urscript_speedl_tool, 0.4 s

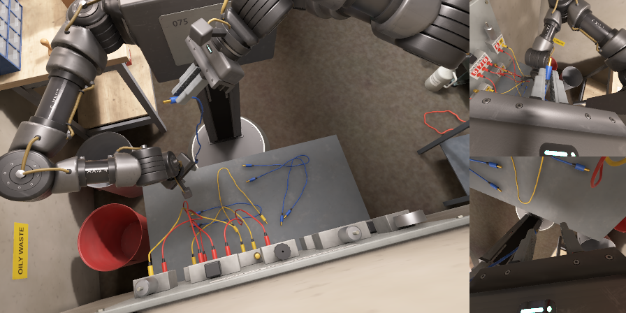R -199 890 253, 12 98 17, -67 21 -71, 45. L -120 444 283, -71 60 -36, -46 -1 89, 10. Base. Camera 1078, -4 94 33, 100 4 0

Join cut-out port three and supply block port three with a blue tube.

speedl(in_tool([-0.002, 0.006, -0.001, -0.02, -0.14, 0.09]), a=5) # right
rq_move(150) # right
speedl(in_tool([0.052, 0.086, 0.120, 0.03, -0.03, 0.00]), a=5) # left
rq_move(255) # left
set_base([0.000, 0.000, 0.000])
